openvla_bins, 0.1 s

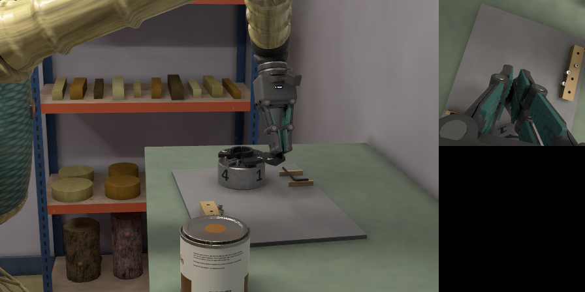R 128 -2 1340, 9 99 -13, -98 6 -21, 9. Base. Camera 517, 2 -96 -29

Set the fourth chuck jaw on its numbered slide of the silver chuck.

116 124 144 129 106 121 15 128 128 128
